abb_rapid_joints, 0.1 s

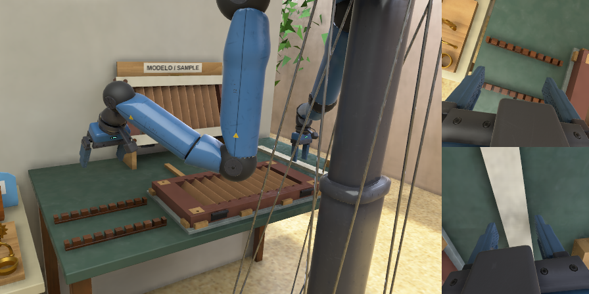R joints 44 32 46 0 -78 -38, 460 -578 27, 0 1 -100, -9 -100 -1, 60. L joints 38 -7 128 19 -94 -32, 419 391 216, 52 0 -85, 0 -100 0, 94. Torso joints 810. Base. Camera -503 769 558, 72 -63 -30, -65 -76 5
T_ROB_R: MoveAbsJ [43.7,32.0,45.7,0.3,-78.2,-38.4], vmax, fine, tool0;
T_ROB_R: g_MoveTo 59.7;
T_ROB_L: MoveAbsJ [38.1,-7.4,127.7,18.8,-94.2,-32.2], vmax, fine, tool0;
T_ROB_L: g_MoveTo 94.0;
Set_torso [810.2];
Set_base [0.0,0.0,0.0];

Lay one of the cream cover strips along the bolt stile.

T_ROB_R: MoveAbsJ [43.7,33.3,40.5,0.3,-74.0,-38.4], vmax, fine, tool0;
T_ROB_L: MoveAbsJ [38.2,-7.4,127.7,18.8,-94.2,-32.3], vmax, fine, tool0;
Set_base [0.0,0.1,0.0];
